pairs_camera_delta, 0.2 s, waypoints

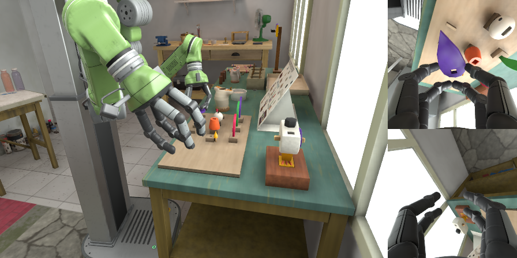R -19 18 484, 60 77 24, -59 21 78, 44, tips 19 -30 147, 18 30 146, -18 30 146, -18 -30 147. L 23 -87 1057, 12 99 5, 98 -13 18, 46, tips 18 30 146, 18 -32 146, -18 -7 140, -18 7 140. Base. Camera 490, -4 -91 -41

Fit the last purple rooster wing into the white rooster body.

R: position x=+2 y=-2 z=+2 rotation rx=-0.1 ry=+0.0 rz=+0.1 grip=+1 thumb thumb_x=+0 thumb_y=+0 thumb_z=+0 index index_x=+0 index_y=+0 index_z=+0 middle middle_x=+0 middle_y=+0 middle_z=+0 ring ring_x=+0 ring_y=+0 ring_z=+0 | L: position x=+2 y=+0 z=+2 rotation rx=+0.0 ry=+0.0 rz=+0.1 grip=-15 thumb thumb_x=+0 thumb_y=-20 thumb_z=-6 index index_x=+0 index_y=+30 index_z=-9 middle middle_x=+0 middle_y=+2 middle_z=-1 ring ring_x=+0 ring_y=-2 ring_z=-1 | base forward=+15 left=+20 turn_left=-5.0
